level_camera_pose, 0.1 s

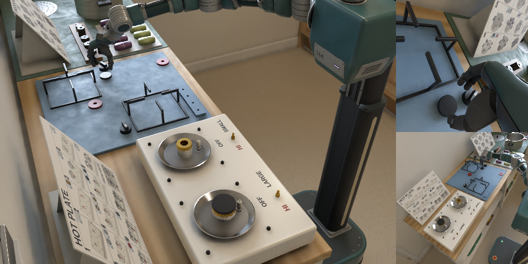R -371 836 1383, 1 100 0, -89 1 46, 54, tips 15 12 124, 24 81 125, 6 81 125, -10 40 66, -22 39 60. Base. Camera 1767, -1 65 76, 100 2 0
R407709596501600500411501546054t500500500i500500500m500500500r500500500l500500500 B500500500

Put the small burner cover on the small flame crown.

Rm500499500l501500500
